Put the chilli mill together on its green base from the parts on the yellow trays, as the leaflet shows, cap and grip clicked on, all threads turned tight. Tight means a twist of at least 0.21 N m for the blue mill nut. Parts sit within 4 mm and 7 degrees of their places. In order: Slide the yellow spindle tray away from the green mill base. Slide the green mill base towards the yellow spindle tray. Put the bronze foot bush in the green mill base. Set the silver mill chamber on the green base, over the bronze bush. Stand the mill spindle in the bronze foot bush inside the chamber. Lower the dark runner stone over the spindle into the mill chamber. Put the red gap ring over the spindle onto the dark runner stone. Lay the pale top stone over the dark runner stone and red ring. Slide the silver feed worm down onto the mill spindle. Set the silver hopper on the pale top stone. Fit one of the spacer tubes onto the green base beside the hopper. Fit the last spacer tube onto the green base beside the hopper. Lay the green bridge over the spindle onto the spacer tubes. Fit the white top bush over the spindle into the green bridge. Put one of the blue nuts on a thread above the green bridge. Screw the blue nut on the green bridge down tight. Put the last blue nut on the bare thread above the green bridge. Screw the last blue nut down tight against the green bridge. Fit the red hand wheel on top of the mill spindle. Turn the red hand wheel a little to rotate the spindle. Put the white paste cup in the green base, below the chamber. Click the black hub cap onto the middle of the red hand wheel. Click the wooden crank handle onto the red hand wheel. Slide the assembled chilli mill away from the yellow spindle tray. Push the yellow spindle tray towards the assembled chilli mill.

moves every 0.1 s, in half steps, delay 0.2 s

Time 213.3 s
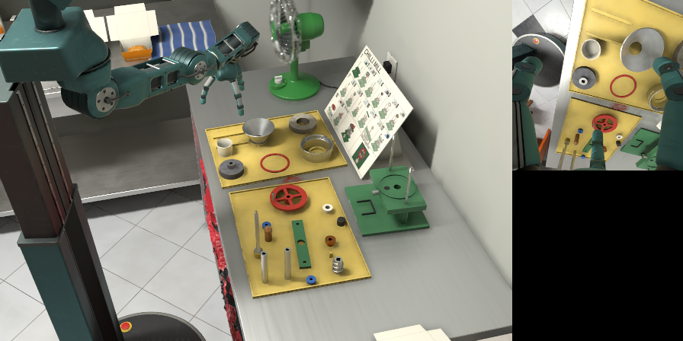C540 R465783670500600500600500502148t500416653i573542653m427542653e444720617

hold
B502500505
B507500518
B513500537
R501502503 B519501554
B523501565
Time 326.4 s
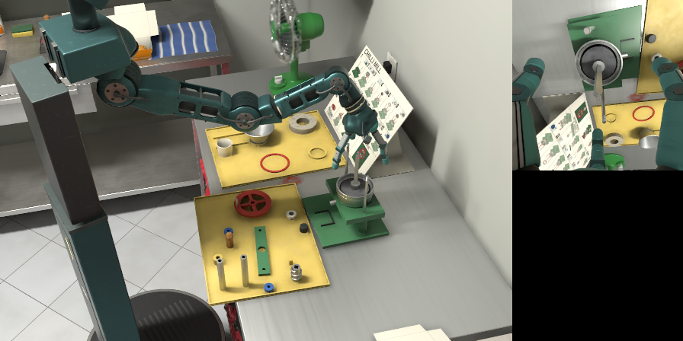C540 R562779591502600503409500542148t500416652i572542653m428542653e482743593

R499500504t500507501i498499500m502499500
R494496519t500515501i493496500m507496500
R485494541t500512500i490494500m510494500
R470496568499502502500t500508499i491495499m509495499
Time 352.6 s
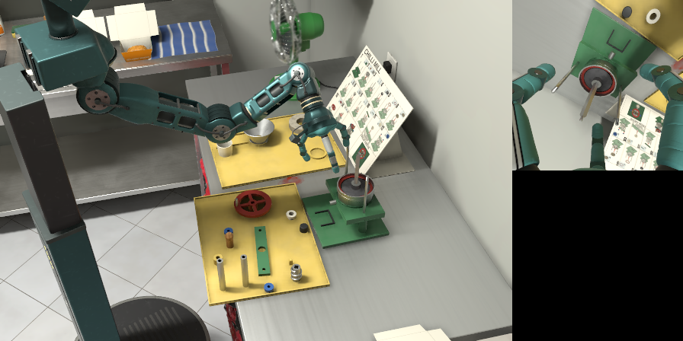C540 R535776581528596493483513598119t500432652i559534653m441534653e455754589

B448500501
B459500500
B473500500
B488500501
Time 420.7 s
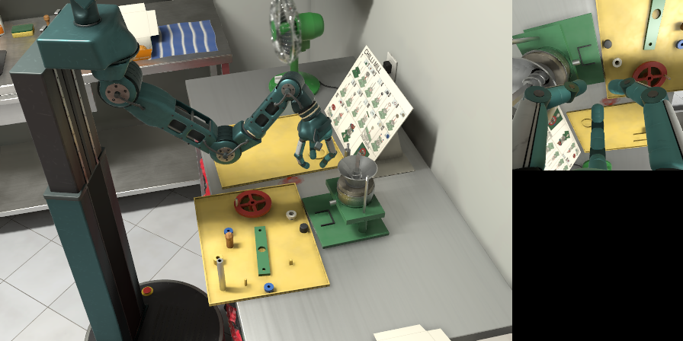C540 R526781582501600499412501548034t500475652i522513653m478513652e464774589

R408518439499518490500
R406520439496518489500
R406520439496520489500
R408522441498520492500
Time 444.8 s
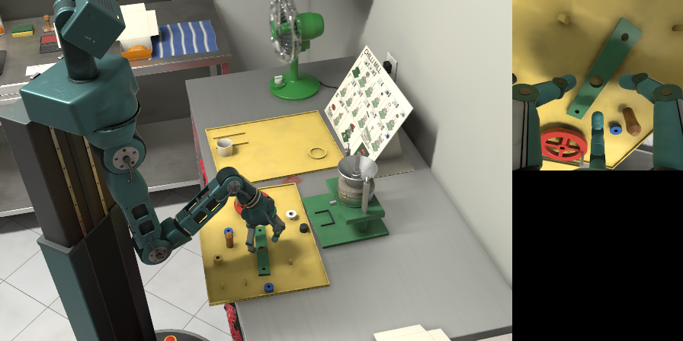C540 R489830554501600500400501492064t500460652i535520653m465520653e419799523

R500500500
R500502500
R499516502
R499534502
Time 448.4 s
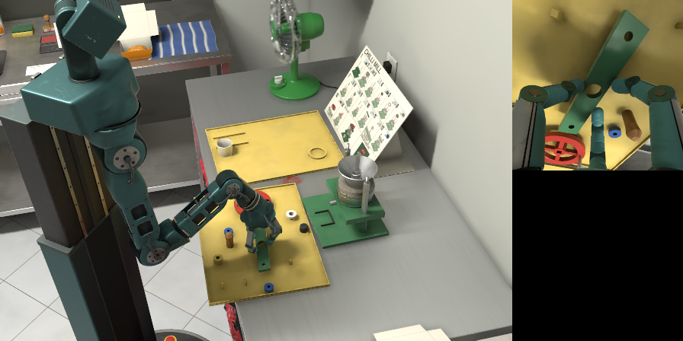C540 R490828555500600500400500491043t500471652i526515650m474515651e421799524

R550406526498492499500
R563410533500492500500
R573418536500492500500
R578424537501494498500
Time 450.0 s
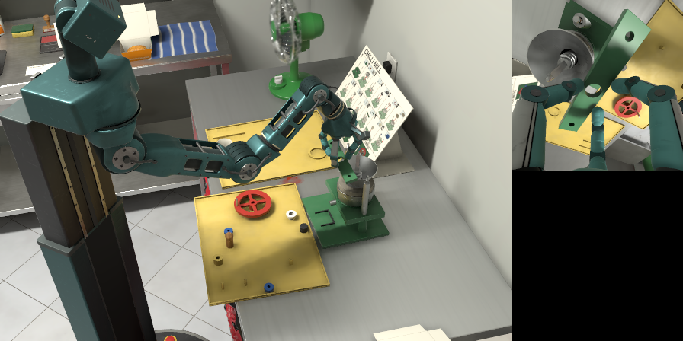C540 R551775586501600499403501476042t500471653i526515651m474515651e484748557

R525502514
R509500505
hold
R498500499501500496500
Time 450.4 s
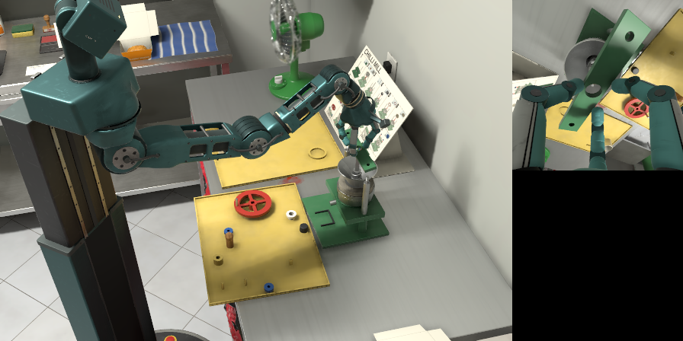C540 R560773591501600499403501475042t500471653i526515651m474515651e487738558

hold
R500500500
hold
hold
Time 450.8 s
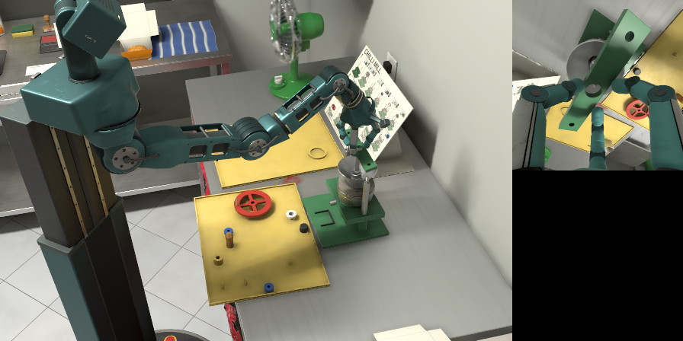C540 R560773591503600500403503475042t500471653i526515651m474515651e487740558

R500506500500500506500
R501512498499502510500
R501516498499502510500
R501518498499500510500
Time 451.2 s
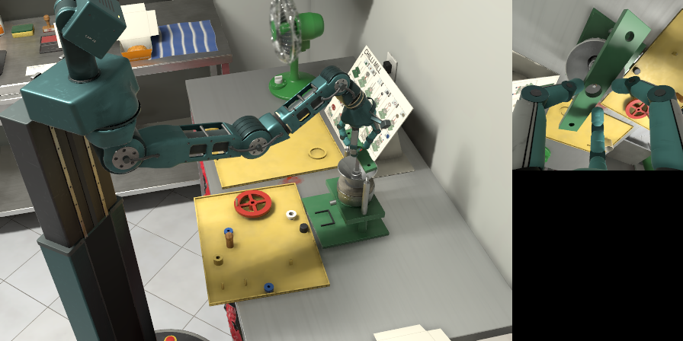C540 R560774591499600499403499475042t500471653i526515651m474515651e488737558

R500518500499500510500
R500518500498500508500
R500512500499500504500
hold
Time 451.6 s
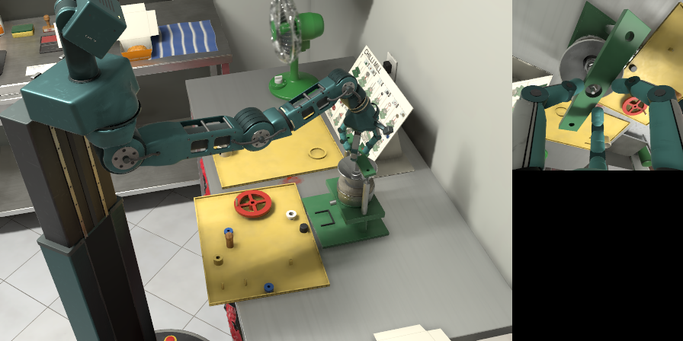C540 R560778590492600498403492476042t500471653i526515651m474515651e489731558

hold
hold
R500502500499500502500
R500504500
R500506500499500502500
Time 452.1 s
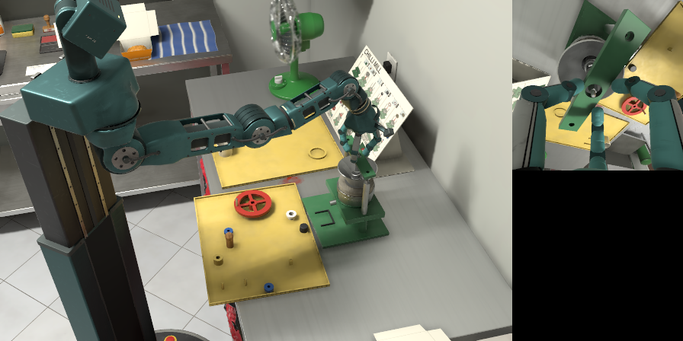C540 R560779590492600498403491475042t500471653i526515651m474515651e490729558

R500508500
R500508500
R500508500
R500506500
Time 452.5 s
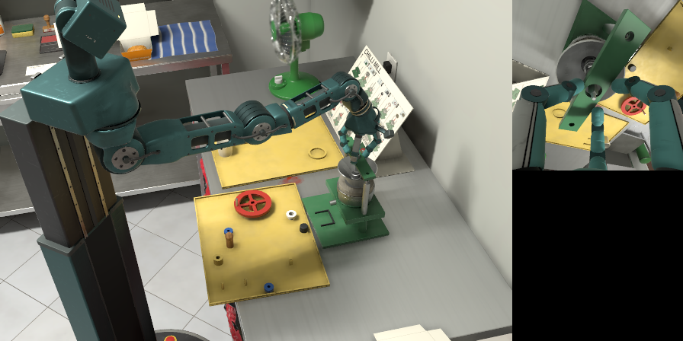C540 R560781591490599497404490476042t500471653i526515651m474515651e490727558

hold
hold
hold
R499506497
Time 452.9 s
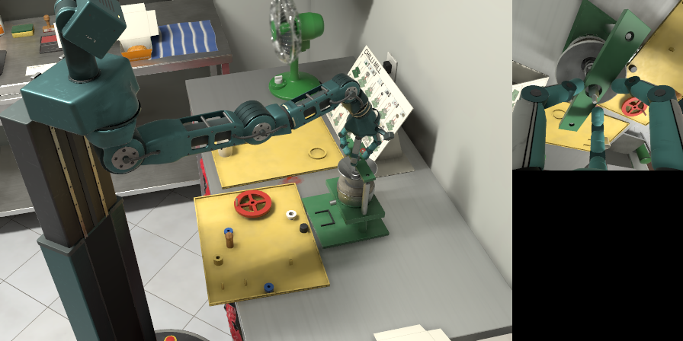C540 R560782591490599497404490476042t500471653i526515651m474515651e490727558

R499514497
R500520500
R500518500
R500510500t500506497i497499499m503499499
Rt500497499i504502501m496502501
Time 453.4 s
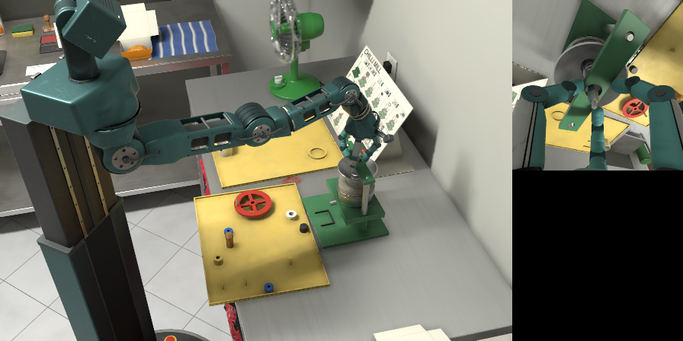C540 R560785590490599497404490476042t500471653i526515651m474515651e490728558

Rt500491500i508505502m492505502
Rt500490500i509505502m491505502
hold
Rt500497500i502501500m498501500
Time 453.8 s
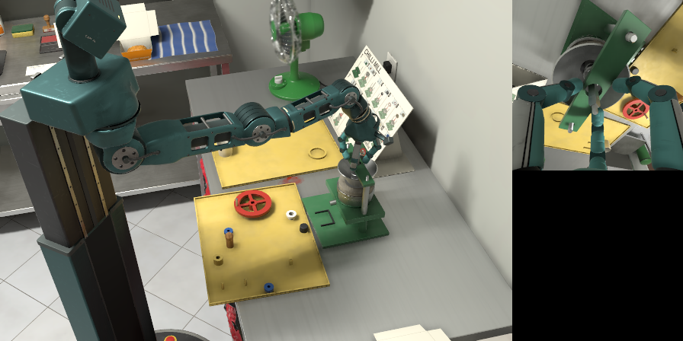C540 R560786590490599497404490476053t500465652i530517652m470518652e490728558

hold
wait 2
R500478500
R498452499
R498422499
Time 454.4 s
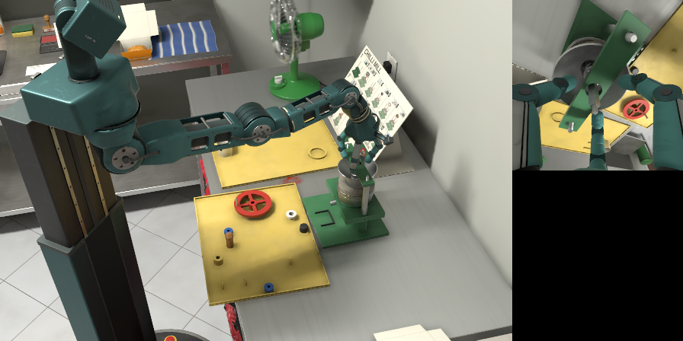C540 R560786590490599497404490476062t500460652i534519652m466519653e490728558

R492414499500502500500t500502500i498499500m503498500
R476438497500506500500t500505500i496498500m505497500
R458478493500508500500
R449504490500510500500t500504500i496498500m504497500
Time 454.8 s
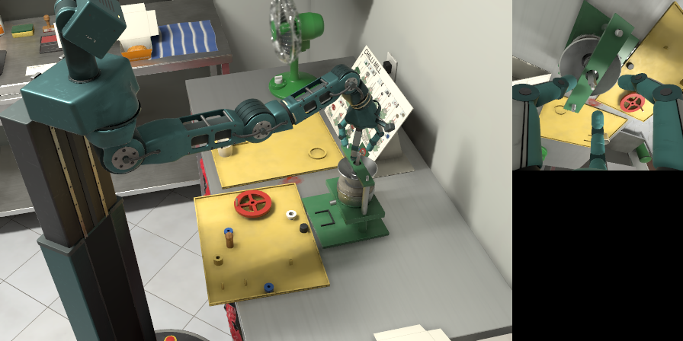C540 R560770590491600498403491476059t500461652i533519652m468519653e490727559

R440520490500512500500i499499500m501500500
R428546490498516499500t500503499i496497499m505497498
R420568489498518499500t500502500i499499500m501499500
R418576489499520497500i498499500m503498500
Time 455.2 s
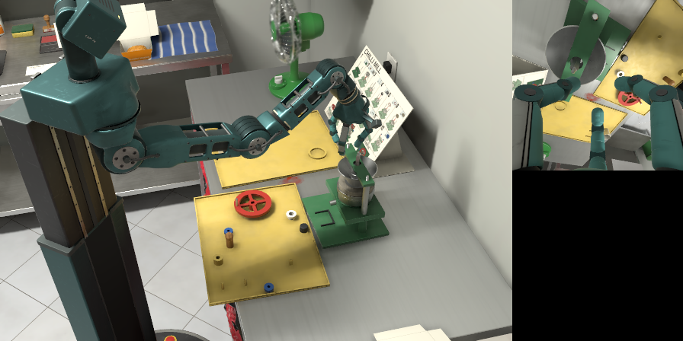C540 R549772589492600499402492484050t500466652i529517652m472516653e483747559

R421580490499520497500t500504499i494497498m506497498
R427586492499522497500t500500501i499500500m501500500
R432590495498522499500t500500501m498501501
R436592497499522497500t500499501
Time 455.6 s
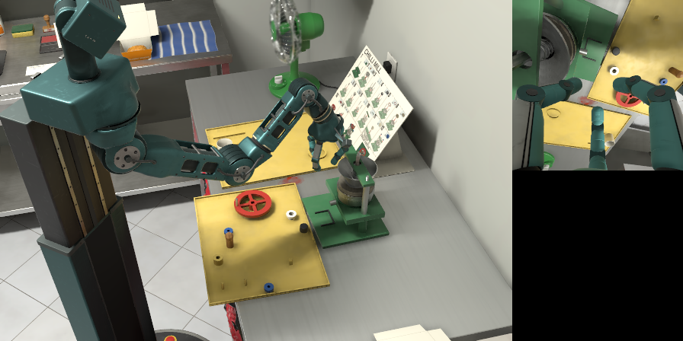C540 R533787587495600500400495498041t500470652i525514651m477513651e470768557

R443594501499524497500
R448598505499526496500
R459598510499526496500
R468600515499524496500
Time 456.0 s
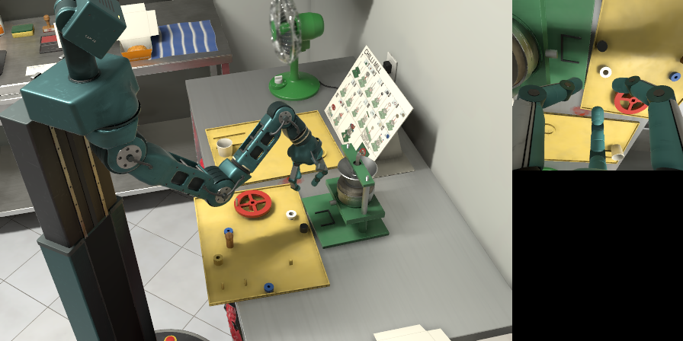C540 R520806586497600500401497515045t500469653i527515652m474515653e457780554

R478588516501520498500
R488570513501514498500
R496544507501508498500
R499520502
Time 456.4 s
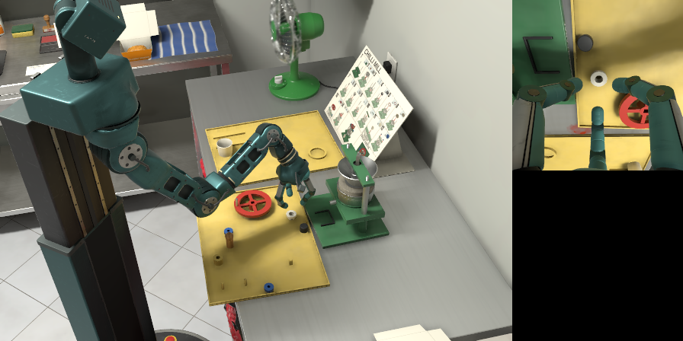C540 R514825589499600500405499530045t500469653i527515652m474515653e450785552

hold
hold
hold
R500516500
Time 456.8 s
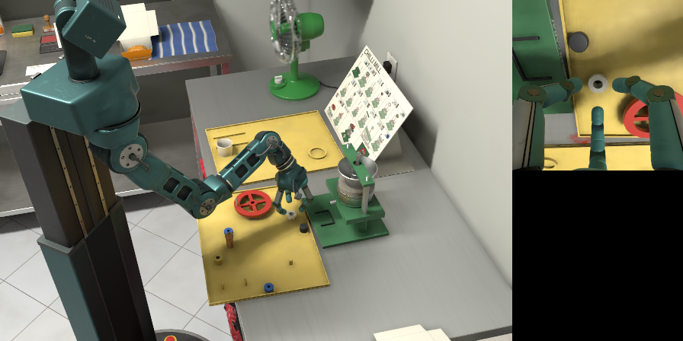C540 R514829590500600500405500532045t500469653i527515652m474515653e449785552

R501532498
R499538497
R499532497
R498520499
R500508500
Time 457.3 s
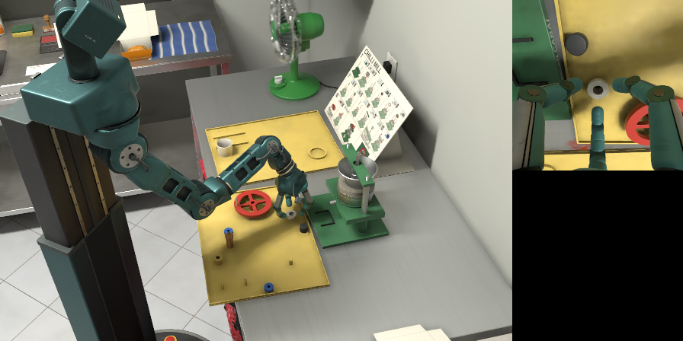C540 R514835590500600500405500532045t500469653i527515652m474515653e448786551

hold
Rt500503500i499499501m503498500
Rt500506500i497498501m505497500
Ri496498500
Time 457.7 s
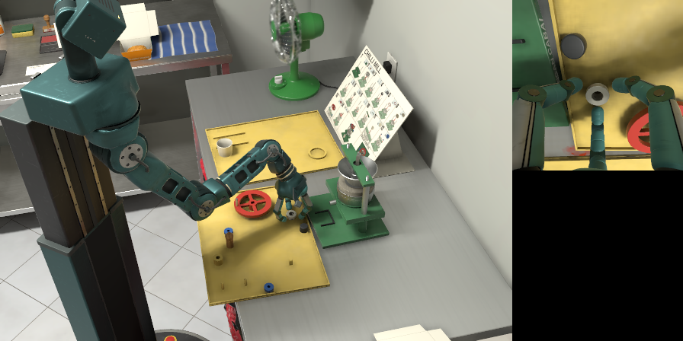C540 R514837590500600500405500532044t500469653i527515652m474515653e448786551

Rt500506500i495497500m505497500
Rt500506500i495497500m505497500
Rt500505500i496497500m505497500
Rt500506500i495497500m505497500
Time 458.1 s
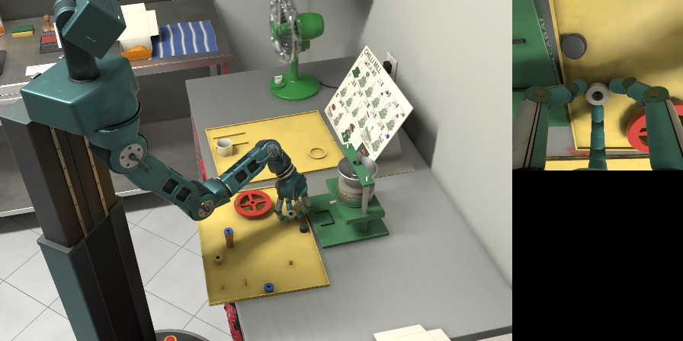C540 R514837590500600500405500532031t500477653i522513653m480512653e448786551

Rt500502499i498499499m502499499
Rt500505497i493496496m507496496
Rt500509495i488493494m512493493
Rt500511495i485492493m515492492
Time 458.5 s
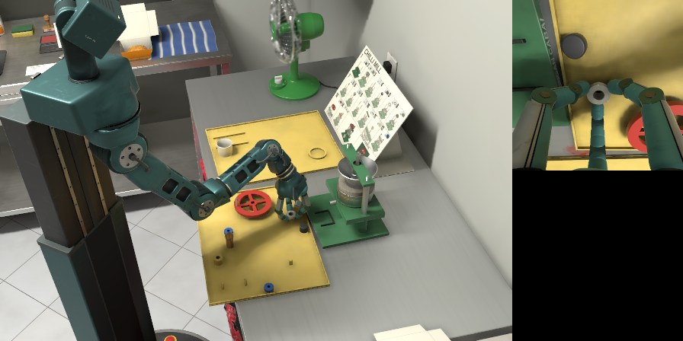C540 R514837590500600500405500532027t500479653i520512653m482510653e448786551

hold
Rm513493494
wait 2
R500478500
R501452498
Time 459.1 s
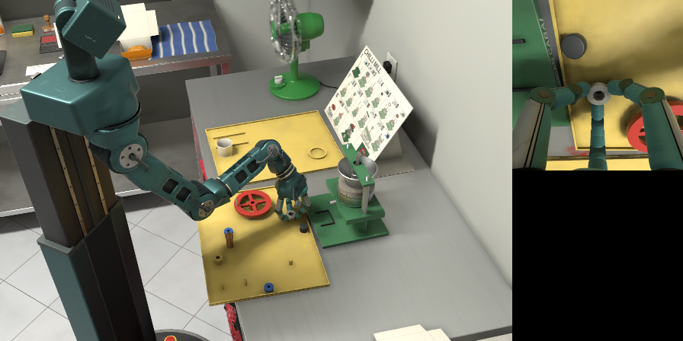C540 R514837590500600500405500532025t500480652i520511652m483510652e448786551

R504424493500494500500
R510410488500486500500
R523402488500478500500
R533402489499476502500
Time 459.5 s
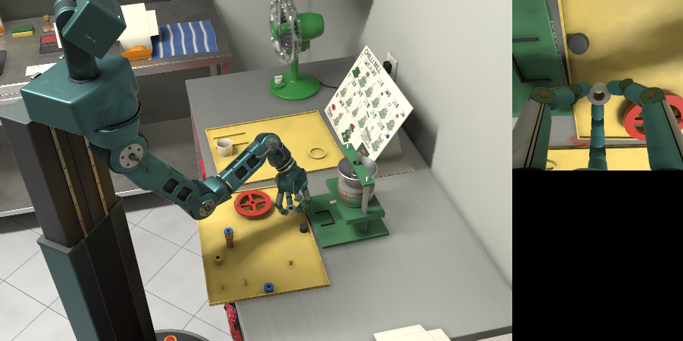C540 R514826589500600501405500530025t500480652i520511652m483510652e450785552

R544404495499476502500
R552408500500476500500
R559412506500478500500
R564416510500478500500
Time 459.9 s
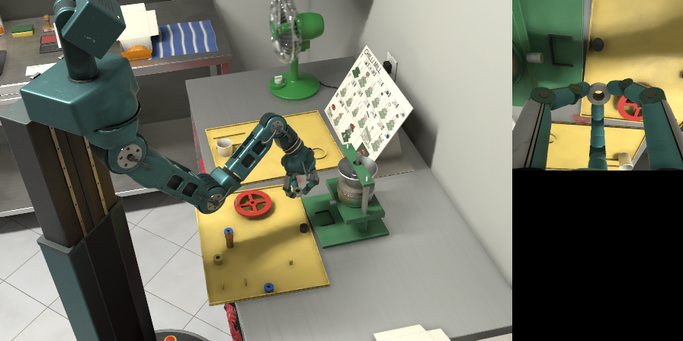C540 R522806587500600501401500513025t500480652i520511652m483510652e460778554

R570420512500480500500
R573424515500480500500
R577428516500482500500
R579432516501482498500
